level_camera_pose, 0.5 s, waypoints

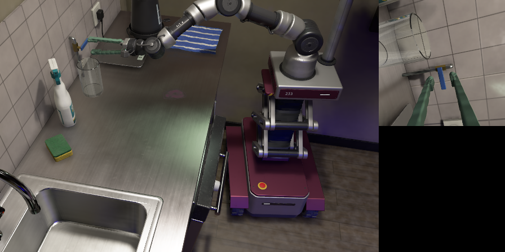R -376 873 1350, -98 9 18, -9 -100 1, 42. Camera 1940, 2 70 71, 100 -2 0
R406718587402509518491400501042

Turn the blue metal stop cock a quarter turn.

R397720590402509517491400501042
